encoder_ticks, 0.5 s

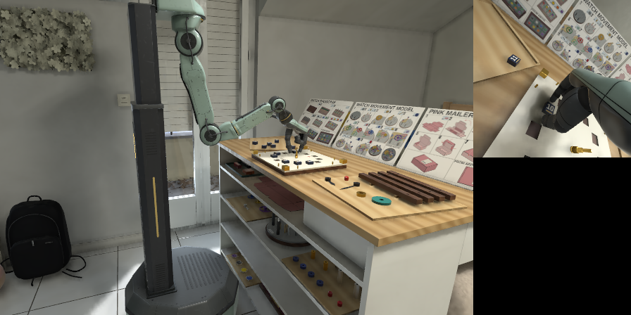R joints 16 6 114 8 -84 -13, 585 -97 44, 0 -2 -100, 100 -2 0, 22, tips 20 27 148, 20 84 150, 8 53 79, -14 50 72. Torso joints 670. Base. Camera -206 -1314 371, 35 90 -25, 93 -36 0
2229,2120,3344,2138,1094,1895,22,20,27,148,20,84,150,8,53,79,-14,50,72,670,0,0,2048

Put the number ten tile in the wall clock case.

2238,2150,3357,2189,1038,1853,17,20,33,148,20,82,149,8,52,87,-14,49,78,670,0,0,2048
